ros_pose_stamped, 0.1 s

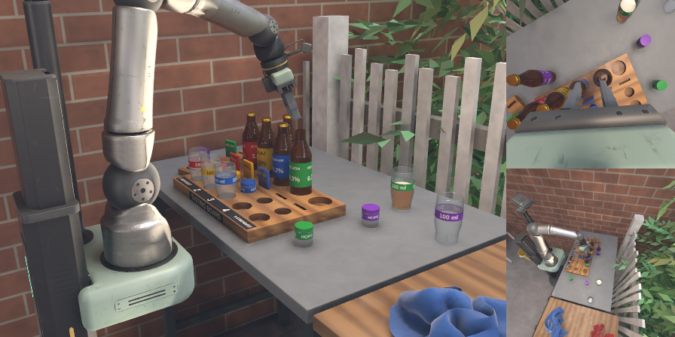R 503 84 235, 32 -12 -94, -36 -93 0, 35. Base. Camera -236 -1000 522, 47 83 -32, 86 -50 -3
pose: {position: {x: 0.5030, y: 0.0840, z: 0.2349}, orientation: {x: 0.968, y: -0.180, z: 0.170, w: 0.031}}
gripper: {position: 0.0347}
base: {forward: 0.0000, left: 0.0000, turn_left: 0.000}

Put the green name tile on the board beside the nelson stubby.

pose: {position: {x: 0.5091, y: 0.1345, z: 0.2439}, orientation: {x: 0.974, y: -0.155, z: 0.162, w: 0.027}}
